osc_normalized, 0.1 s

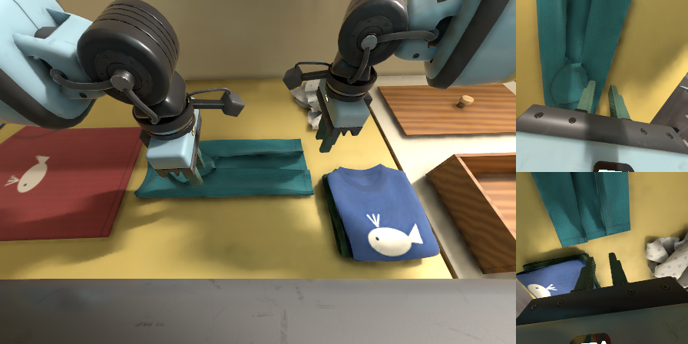R 498 -139 81, 0 -1 -100, 100 5 0, 26. L 417 114 88, 0 -1 -100, -100 -5 0, 26. Base. Head 0 58. Camera 224 0 394, 53 0 -85, 0 -100 0

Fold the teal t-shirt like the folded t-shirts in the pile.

[0.000, 0.000, 0.000, 0.000, 0.000, 0.000, 0.53, 0.000, 0.000, 0.000, 0.000, 0.000, 0.000, 0.54, 0.000, -0.083, 0.000, 0.000, 0.000]
